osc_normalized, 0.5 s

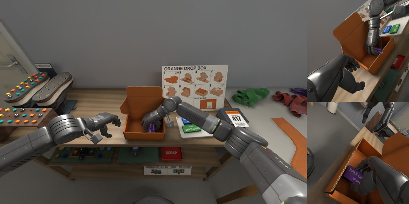R 483 13 820, 3 0 -100, 1 100 0, 41, tips 15 18 124, 21 74 126, 4 74 125, -12 74 122, -28 71 109. L 408 192 918, 12 -14 -98, -89 43 -17, 45, tips 15 -17 124, 21 -77 126, 4 -77 126, -12 -78 122, -28 -80 109. Base. Head 0 42. Camera 89 2 1407, 72 0 -69, 0 -100 0

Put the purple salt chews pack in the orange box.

[0.000, 0.000, 0.000, 0.000, 0.000, 0.000, -0.14, 0.005, -0.047, 0.002, 0.000, 0.059, 0.001, 0.000, 0.052, 0.002, -0.002, 0.066, 0.002, 0.002, 0.076, 0.000, 0.000, 0.000, 0.000, 0.000, 0.000, 0.000, 0.06, 0.000, 0.000, 0.000, 0.000, 0.000, 0.000, 0.000, 0.000, 0.000, 0.000, 0.000, 0.000, 0.000, 0.000, 0.000, 0.000, 0.000, 0.000, 0.000, 0.000]
